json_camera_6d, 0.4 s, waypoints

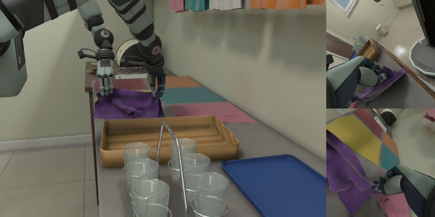R -29 -49 1059, 1 96 29, 22 -28 93, 0, tips 11 33 105, 18 40 105, 2 39 106, -9 35 101. L -203 -52 1057, 0 96 29, -20 -29 94, 0, tips 15 -39 101, 16 -51 105, 3 -37 105, -9 -35 100. Base. Camera 342, 0 -96 -29
{"right": {"position": [-0.029, -0.049, 1.059], "rotation": [-0.975, -0.058, 0.213, 0.221, -0.283, 0.933], "gripper": 0.000, "thumb": [0.011, 0.033, 0.105], "index": [0.018, 0.040, 0.105], "middle": [0.002, 0.039, 0.106], "ring": [-0.009, 0.035, 0.101]}, "left": {"position": [-0.203, -0.052, 1.057], "rotation": [-0.979, 0.061, -0.193, -0.203, -0.286, 0.937], "gripper": 0.000, "thumb": [0.015, -0.039, 0.101], "index": [0.016, -0.051, 0.105], "middle": [0.003, -0.037, 0.105], "ring": [-0.009, -0.035, 0.100]}, "base": [0.000, 0.000, 0.000]}

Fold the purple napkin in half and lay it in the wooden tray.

{"right": {"position": [-0.016, -0.077, 1.056], "rotation": [-1.000, 0.003, -0.002, -0.003, -0.292, 0.956], "gripper": 0.000, "thumb": [0.017, 0.064, 0.088], "index": [0.015, 0.022, 0.094], "middle": [0.004, 0.029, 0.100], "ring": [-0.009, 0.035, 0.100]}, "left": {"position": [-0.201, -0.075, 1.038], "rotation": [-0.976, 0.070, -0.206, -0.217, -0.278, 0.936], "gripper": 0.000, "thumb": [0.016, -0.056, 0.091], "index": [0.017, -0.036, 0.099], "middle": [0.005, -0.029, 0.100], "ring": [-0.009, -0.034, 0.100]}, "base": [0.000, 0.000, 0.000]}
